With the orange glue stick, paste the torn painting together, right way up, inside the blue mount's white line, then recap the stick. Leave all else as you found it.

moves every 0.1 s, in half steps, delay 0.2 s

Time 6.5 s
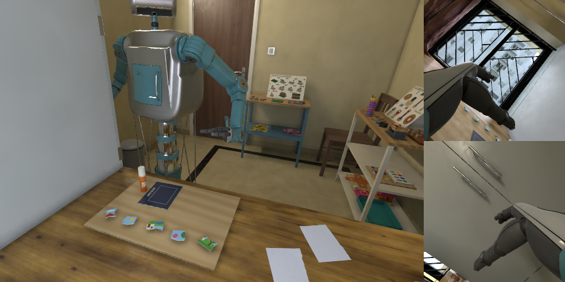C523 R329597554561492421421496439096t515488623i521606624m504606625e353551635 L501580457409485460458533584096t515512623i521394624m504394625e538549546

hold
Rm500498500
Ri498500500m500481499
Ri496500500m500456485
Ri495500500m501445462
Rm502458456
Ri498500500m502481468
Rm501495486
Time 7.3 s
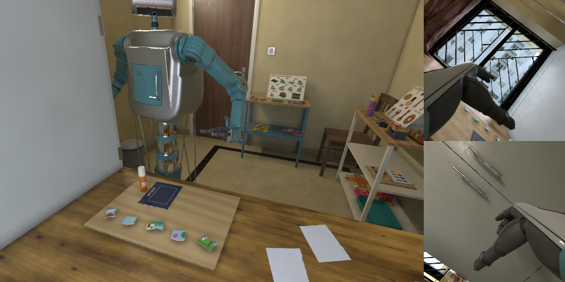C523 R329597554561492421421496439076t515488623i517605624m505553600e353551635 L501580457409485460458533584096t515512623i521394624m504394625e538549546

Rm501499494
Rm500500495
hold
Rm500500498 Li501500500
Li502500500m501500500
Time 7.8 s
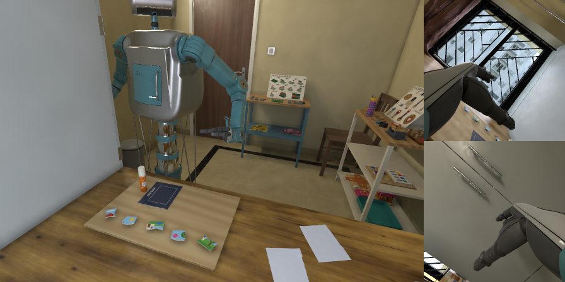C523 R329597554561492421421496439072t515488623i516605624m506543575e353551635 L501580457409485460458533584096t515512623i521394624m504394625e538549546

Lm502500500
hold
hold
Li501500500
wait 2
B500502500
B500508500
B500516500
B499525500
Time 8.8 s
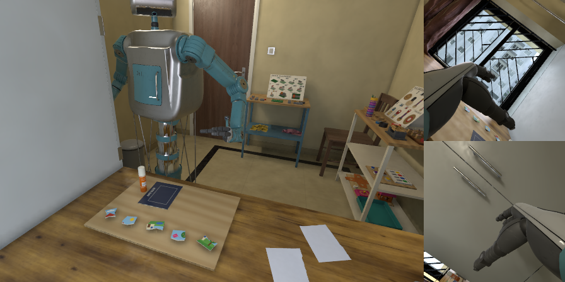C523 R329598553561492421421496439072t515488623i516605624m506543574e353551635 L502580457409485460458533584096t515512623i524395624m506394625e538549546

B499532500
B499539500
B499546500
B498552500
B498557500
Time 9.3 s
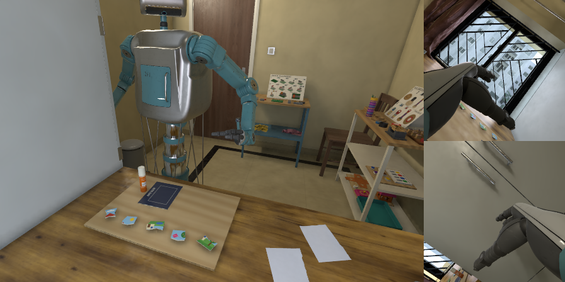C523 R344598545561492422421496439072t515488623i516605624m506543574e365551628 L516580449409485460458533584096t515512623i524395624m506394625e550549539

B498561499
B499565499
B499568500
B498570500
B498570500
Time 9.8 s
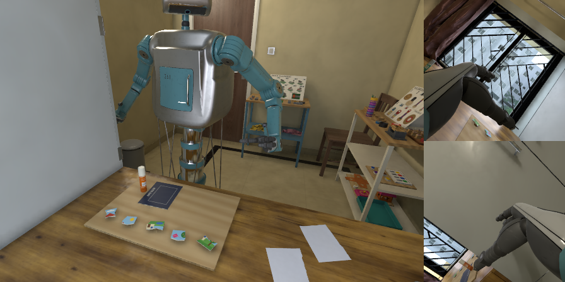C523 R372598528561492421421496439072t515488623i516605624m506543574e393551612 L544580432409485461458533585096t515512623i524395624m506394625e578549523

B498570500
B498570500
B498568500
B498565499
B498561499
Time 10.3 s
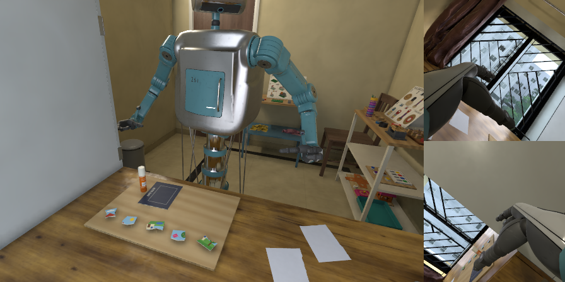C523 R405597509561492421421496439072t515488623i516605624m506543574e426551592 L578580412409485461458533585096t515512623i524395624m506394625e611549503

B498556500
B499551500
B499545500
B499539500
B499531500
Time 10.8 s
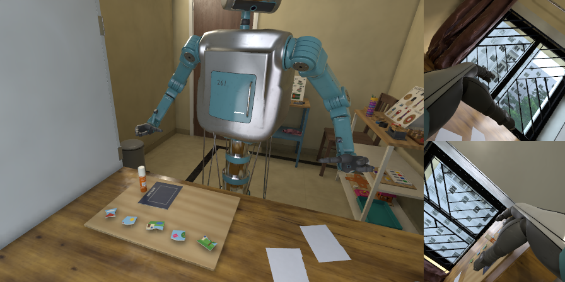C523 R433597493561492421421496439072t515488623i516605624m506543574e454551576 L605580396409485461458533585096t515512623i524395624m506394625e639549486

B499524500
B500516500
B500508500
hold
hold
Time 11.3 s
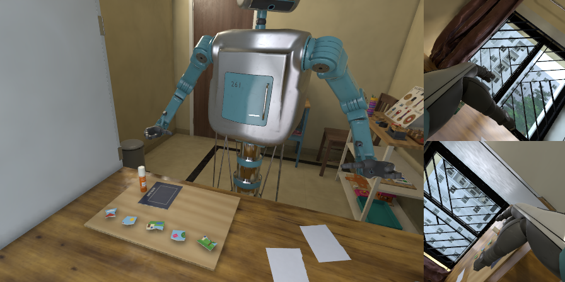C523 R445597486561492421421496439072t515488623i516605624m506543574e468551568 L617580389409485461458533585096t515512623i524395624m506394625e653549478

hold
hold
R500498496 L496500498502500501500i500502501
R499496484505502503500t500506501i499494501 L474500494512502499500t500495501i500509501m500506500
R497492470513504506500t500511501i499489501 L450500489523504498500t500489501i500514501m500512500
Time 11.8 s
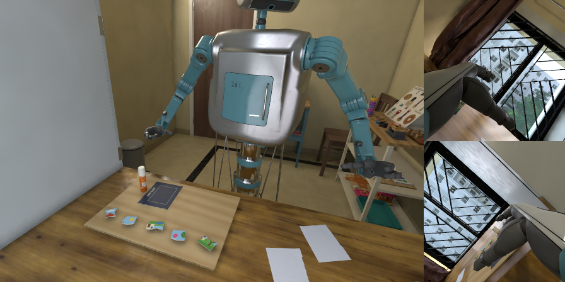C523 R444597486561492421421496439072t515488623i516605624m506543574e468551568 L616580389409485461458533585096t515512623i524395624m506394625e653549478

R497492465514506507500t500511501i500488501 L435502483530506497500t500489501i500512500m500512500
R497492465514506507500t500513500i500488500 L427502480534508499500t500487500i500510500m500512500
R496492462514506507500t500512500i500487500 L416502476541508498500t500488500i500511500m500512500
R496490458516506508500t500512500i500487500 L403502475546508498500t500488500i500511500m500512500
R496486454518508509500t500503500i500498500 L395500473548510497500t500488500i500511500m500512500
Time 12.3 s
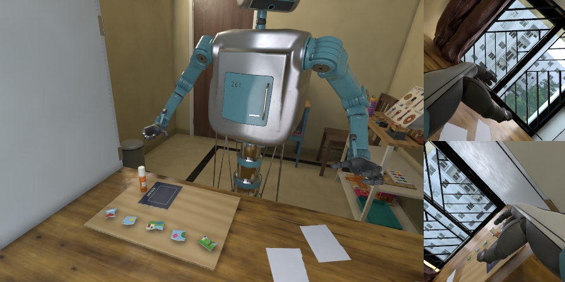C523 R444596478558504419419498442049t515503624i515589625m506543574e468548569 L601581385407495463463512592072t515497624i524412626m506409625e655547479

R493484450522510511500t500517499i501485499m500500499 L392500471551510496500t500489500i500505500m501512500
R493480445523510511500t500501500i500498500m500500501 L392500471554510495500t500491500i500505500m501505500
R492478443525510512500t500503500i500497500 L390498475555510496500t500498500i500504500m500504500
R491476442527510513500t500499500m500500501 L390496479557512497500t500498500e453570432
R489476441527512513500 L391494482557512497500t500491499i499506499m500507499e447568407
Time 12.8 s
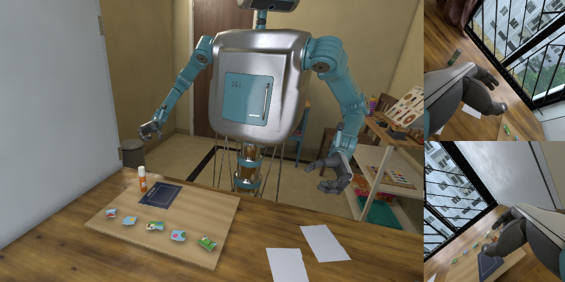C523 R442593465551524417415501448028t515516624i515576625m506543574e465545571 L573581378405512473470470591042t515481624i524424626m507425625e652553473

R489476446526512515500 L394492484560512496500t500499500i500501500m500501500
R489478450524510514500 L394490488561512494500t500501500i500499500
R490480457523508511500 L396488494561512494500t500503500
R490480462522508511500 L400488495560512496500
R492482467520508510500 L411488494554512495500
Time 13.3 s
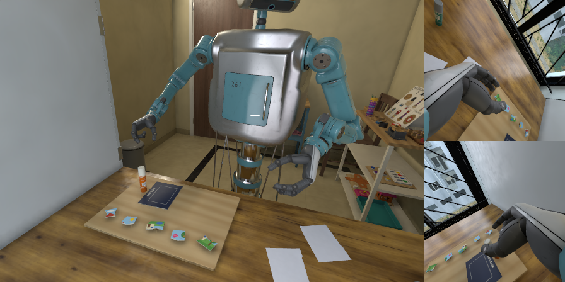C523 R439587451539548421410501456029t515516624i515577625m506543575e458543567 L545579375403523493478428566037t515479624i524427625m506427625e636570449

R491482469518508509500e460492469 L424488496546512496500
R490480471518508509500 L432488498542510496500
R489480472518508509500 L440490500537508498500
R494486481513504506500 L462494499521504499500
R497494492505502503500 L487498500507502499500
